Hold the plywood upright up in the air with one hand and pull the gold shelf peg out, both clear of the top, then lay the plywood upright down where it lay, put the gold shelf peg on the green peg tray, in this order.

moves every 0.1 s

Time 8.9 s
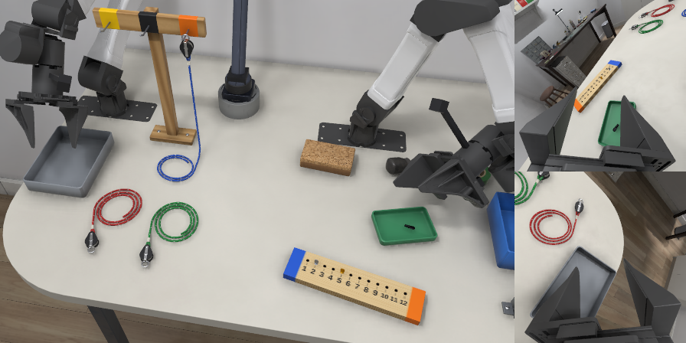C548 R401663413493577437424455454075 L566662386423529443470563572075

hold
L500502496502501497500
L499505490504502493500
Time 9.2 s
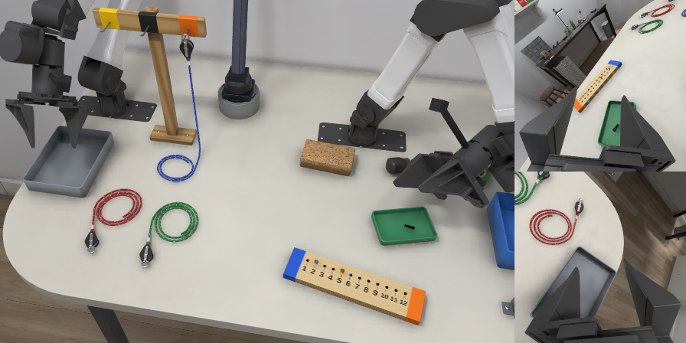C548 R401663413493577437424455454075 L566662386423529443470563572075

L494509482509504489500
L487511473513506484500
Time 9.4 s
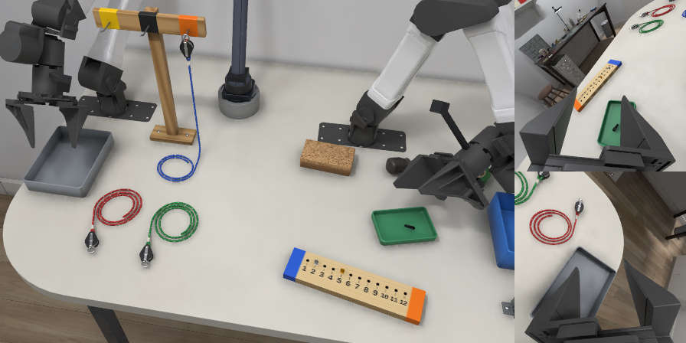C548 R401663413493577437424455454075 L566662385423531444471561574075

L479515466518509481500
L474520460522510480500
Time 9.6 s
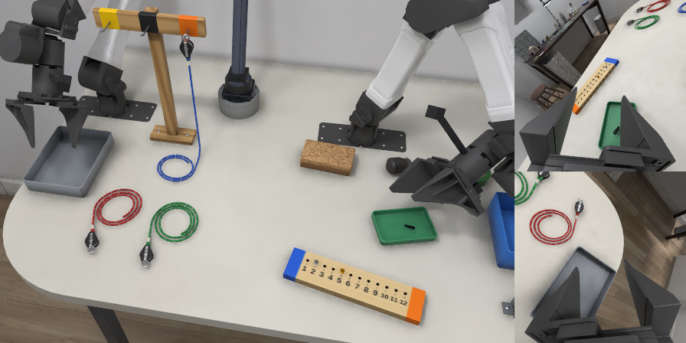C548 R401663413493577437424455454075 L562663382422538450479559578075

L470524457524511480500
L468526455524511478500
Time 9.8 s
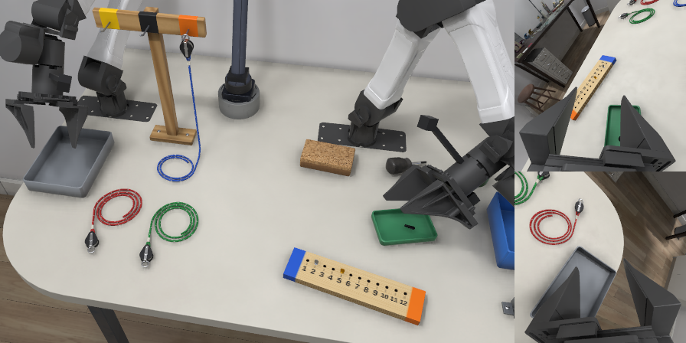C548 R401663413493577437424455454075 L558665378422548459489553584075

L467526457525511478500
L466527461526511479500
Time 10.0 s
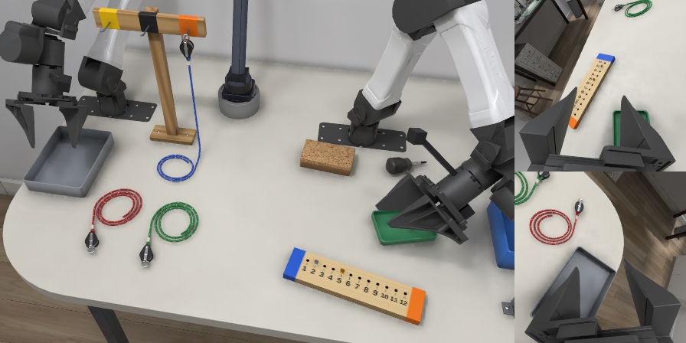C548 R401663413493577437424455454075 L552667372424557469500547588075

L467528467528511480500
L469528473529512480500
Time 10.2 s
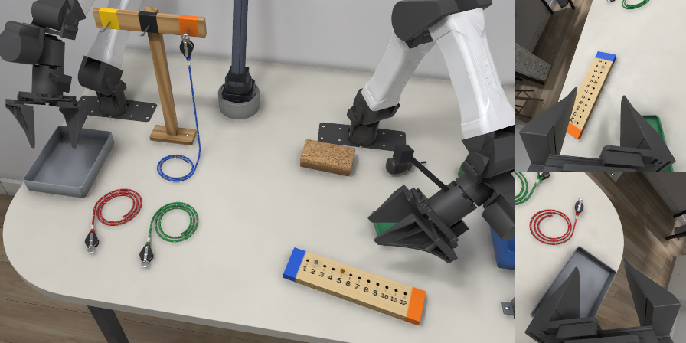C548 R401663413493577437424455454075 L549669368427564476507542591075

L472527477529513480500
L476527480528514480500
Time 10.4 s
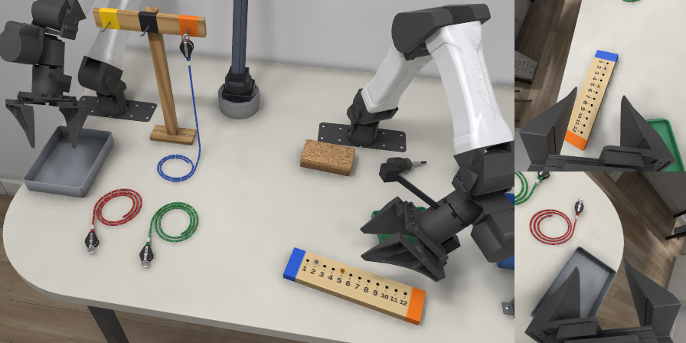C548 R401663413493577437424455454075 L543672361432572490517530594075

L481526484525513481500
L486525490522512483500
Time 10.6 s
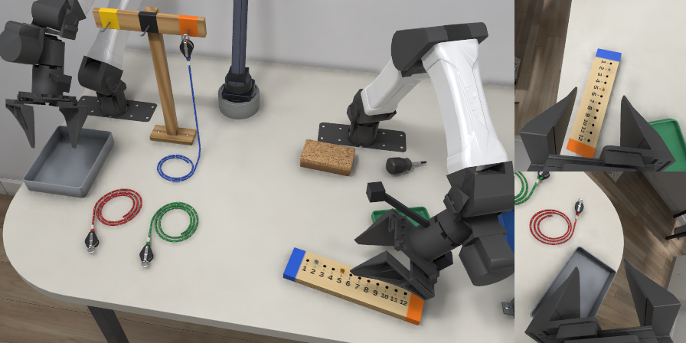C548 R401663413493577437424455454075 L540674358436577498524523595075

L492522497519510485500
L496519503516509487500
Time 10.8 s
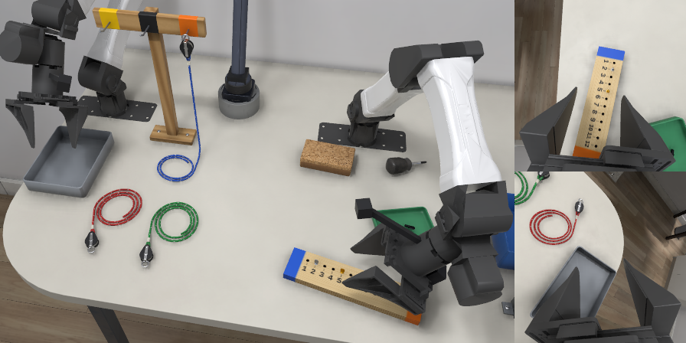C548 R401663413493577437424455454075 L537678355443581508531513594075

L499516505513508489500
L500513504510507491500
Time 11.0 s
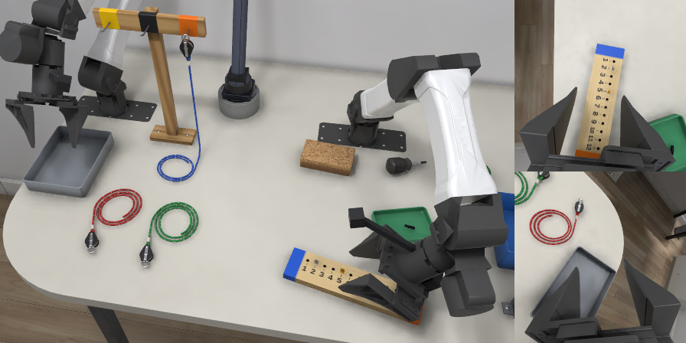C548 R401663413493577437424455454075 L537679354446583513534508594075

L500511503
hold
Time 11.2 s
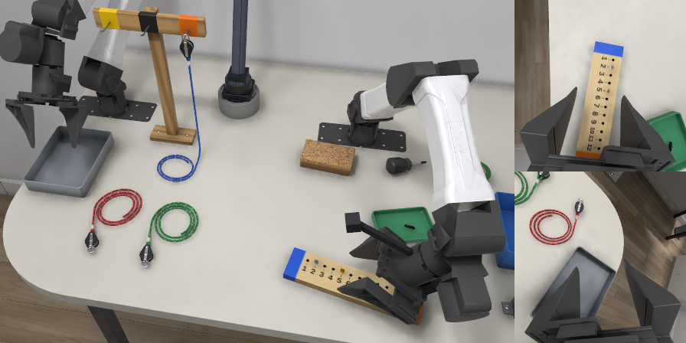C548 R401663413493577437424455454075 L537680354450584518537503593075

hold
hold
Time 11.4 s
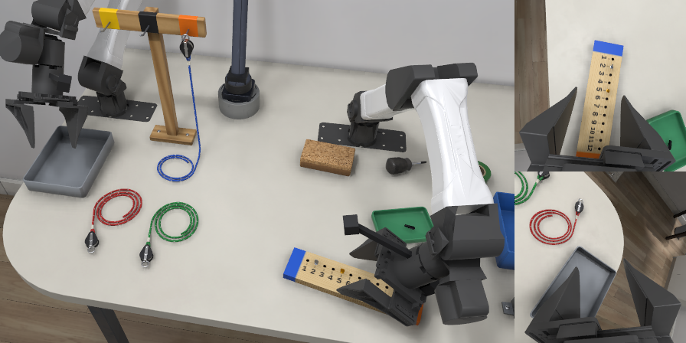C548 R401663413493577437424455454075 L537681355451585519538501592075

hold
hold
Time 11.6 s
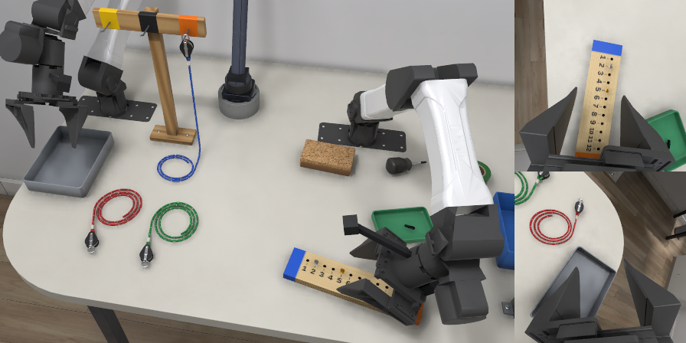C548 R401663413493577437424455454075 L537681355451585520538500592075

L501506501502502499500
L504505500502500501500
L508506498503499503500
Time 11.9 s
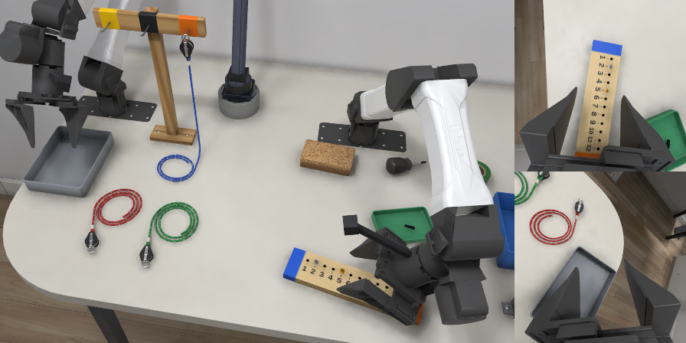C548 R401663413493577437424455454075 L537681355451585520538500592075

L510515498502498504500
L509525498
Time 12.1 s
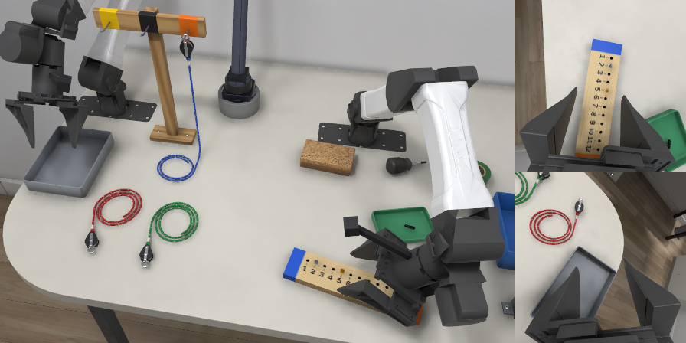C548 R401663413493577437424455454075 L538682355451584521538499593075

L508531499
L505535500501498503500
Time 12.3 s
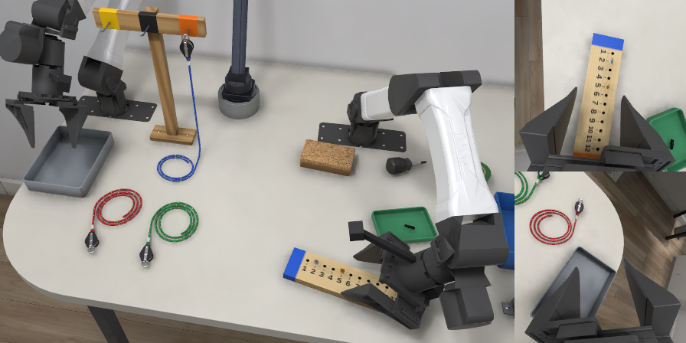C548 R401663413493577437424455454075 L539684354450584520537499593075

L501534502502499502500
L500529503502499502500
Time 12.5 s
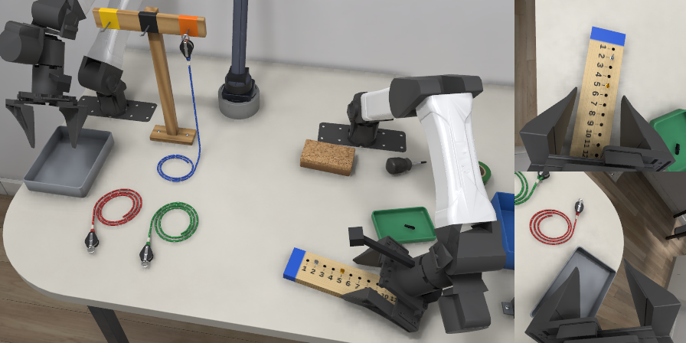C548 R401663413493577437424455454075 L540688355450584521536498593075

L499522501
hold
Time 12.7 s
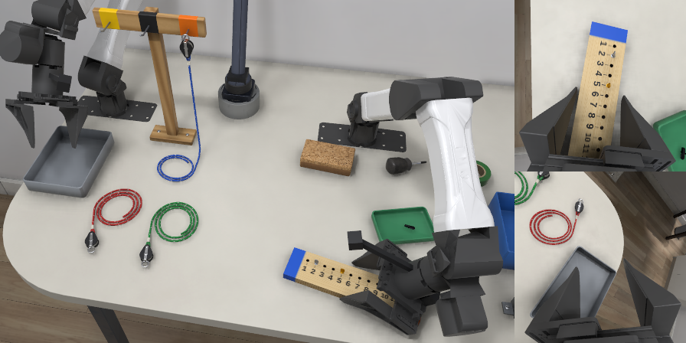C548 R401663413493577437424455454075 L540690355450584521536498593075

hold
hold
L500510500501500502460
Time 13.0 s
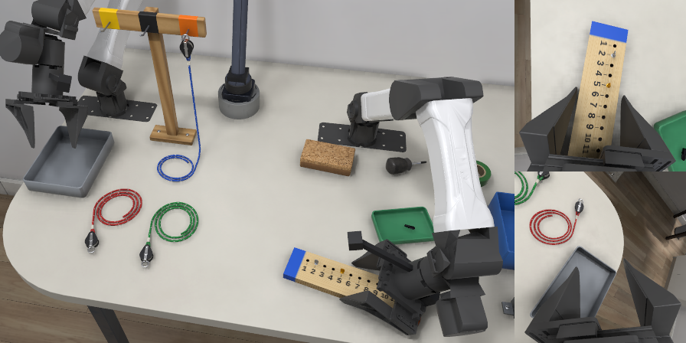C548 R401663413493577437424455454075 L540690355449584521536498593075

L500510500501500502460
L500510501501500502460
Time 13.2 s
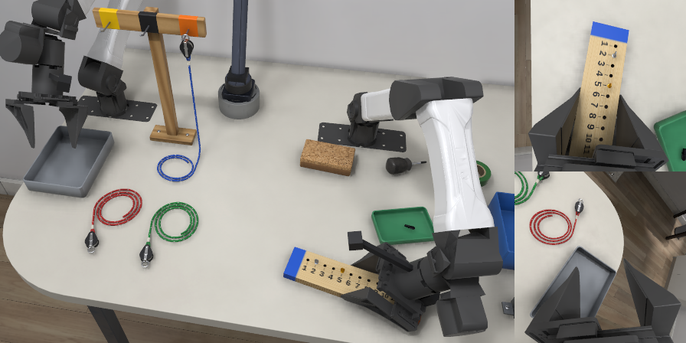C548 R401663413493577437424455454075 L540690355449583521536499593060

L500510501501500502490
L500510500501500502490
L500510500501500502490
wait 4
R500492498497497505485
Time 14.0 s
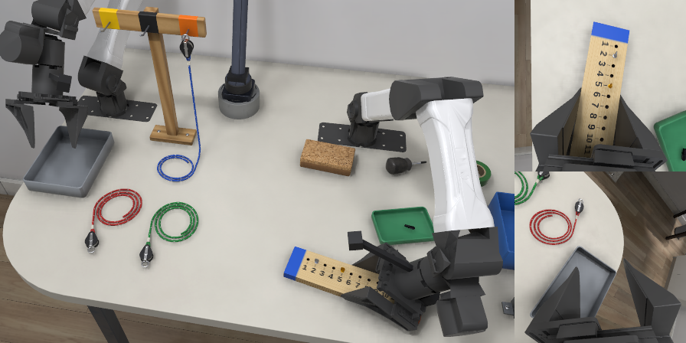C548 R401663413493577437424455454075 L540690355449583521536499593060

R501485495495494510470
R503479492493488516500
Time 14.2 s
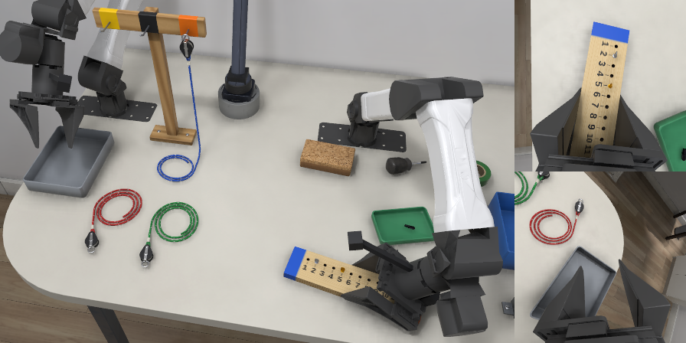C548 R401663413493577436425454453049 L540690355449583521536499593060

R505474489491483520481
R508472484490478522500
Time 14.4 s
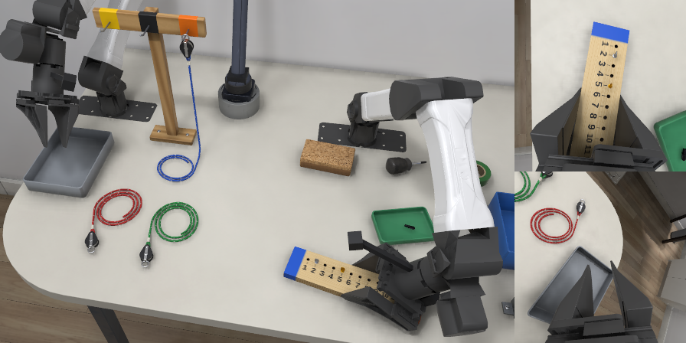C548 R402663413492576436428451451034 L540690355449583521536499593060

R510471480489474522486
R510470478488473522500
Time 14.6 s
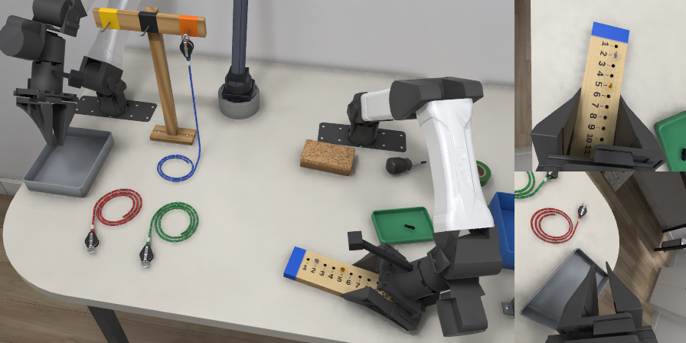C548 R403660412492574433436445447020 L540690355449583521536499593060

R510471476488472522500
R510469476487471522500
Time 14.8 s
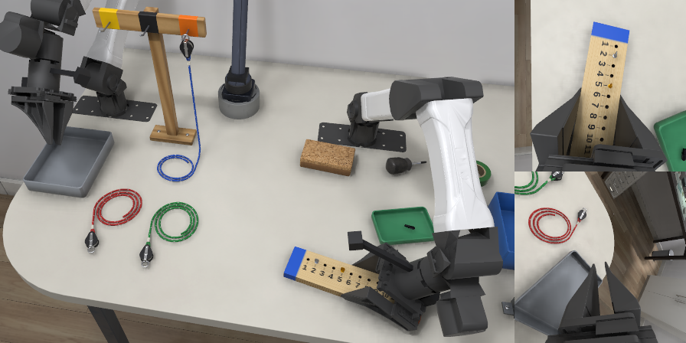C548 R404658410493571430446439443016 L540690355449583521536499593060

R509469476486471523500
R506468475486472523500
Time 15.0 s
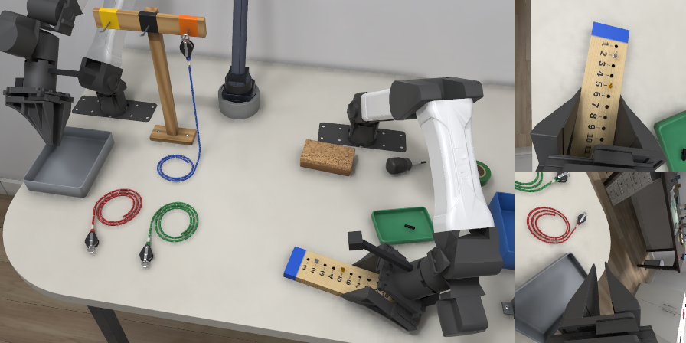C548 R405655407496568427460432439016 L540690355449583521536499593060

R505468476485472523500
R504468475485472523500
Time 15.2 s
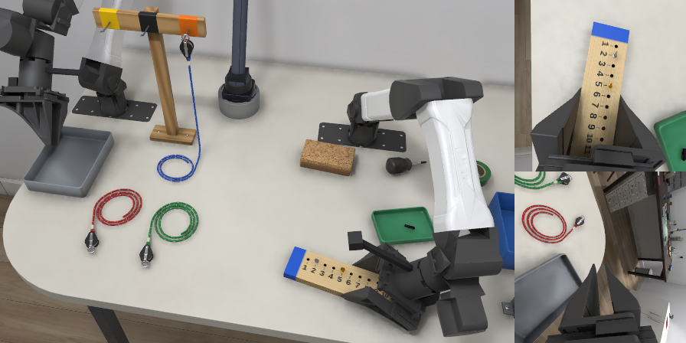C548 R405653405498565424472426438016 L540690355449583521536499593060

R503468475485472522500
R503469475485472522500
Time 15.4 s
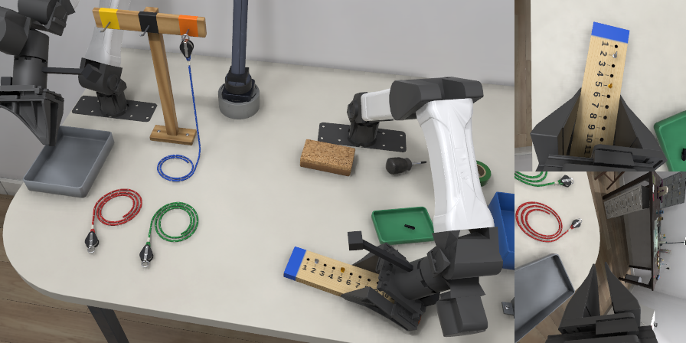C548 R406650402501562421485422439016 L540690355449583521536499593060

R503469475485472522500
R503469476485472522500
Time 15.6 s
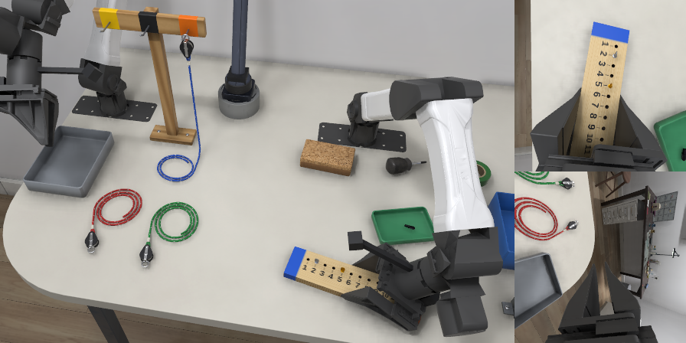C548 R406648399505558419498419441016 L540690355449583521536499593060

R503470476485472522500
R504471477484472521500
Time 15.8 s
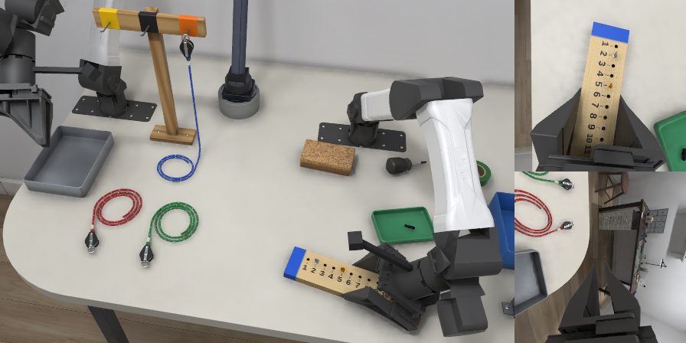C548 R407645397510556417510417445016 L540690355449583521536499593060

R506472477484471521500
R506473477484471521500
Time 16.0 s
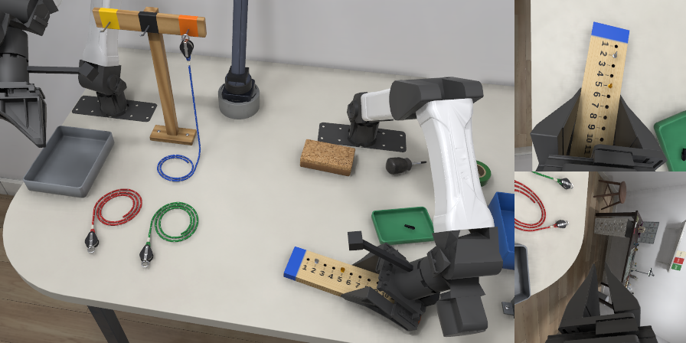C548 R407643395513553416519416449016 L540690355449583521536499593060

R506474477484472521500
R506474478485472520500
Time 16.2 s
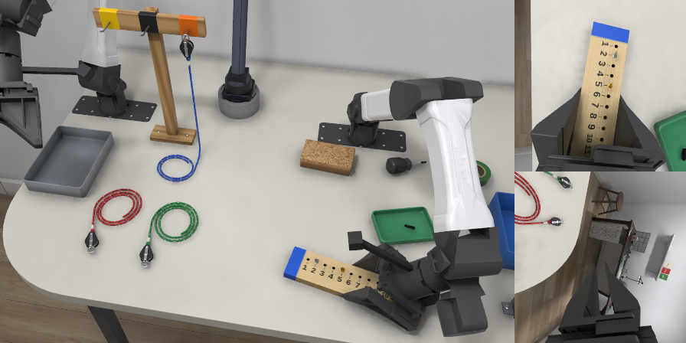C548 R408640391520550416534416458016 L540690355449583521536499593060

R506476480486472520500
R507477481486472519500
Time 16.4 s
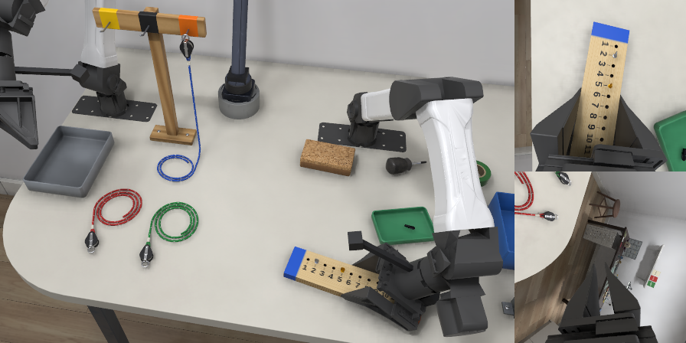C548 R408638389524547415544417466016 L540690355449583521536499593060

R508477482487472519500
R511479484487472519500
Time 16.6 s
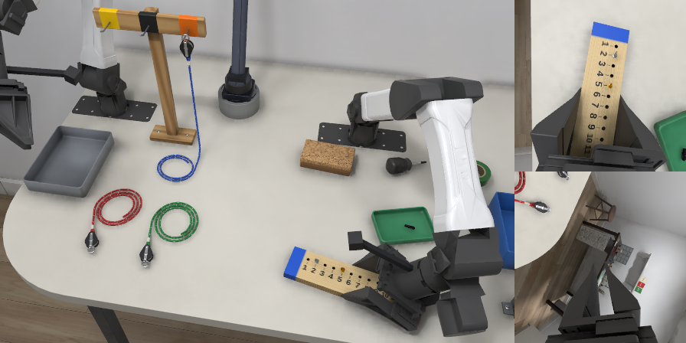C548 R408635386528545415551419473016 L540690355449583521536499593060

R512480485488472519500 L500507500
R514481486488473519500 L500491499499499501500
